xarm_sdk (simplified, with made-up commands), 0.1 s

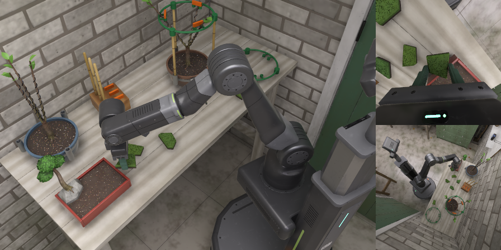R 296 513 87, 0 0 -100, -93 37 0, 50. Base. Camera -435 639 1062, 59 -30 -75, -47 -88 -2
arm.set_servo_cartesian([295.7, 513.2, 87.1, 179.9, -0.3, -111.8])
arm.set_gripper_position(383)
base.move(0.0, 0.0, 0.0)

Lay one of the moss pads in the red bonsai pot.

arm.set_servo_cartesian([295.9, 512.7, 87.6, 179.9, -0.2, -111.8])
arm.set_gripper_position(366)
base.move(6.1, 27.0, -0.1)
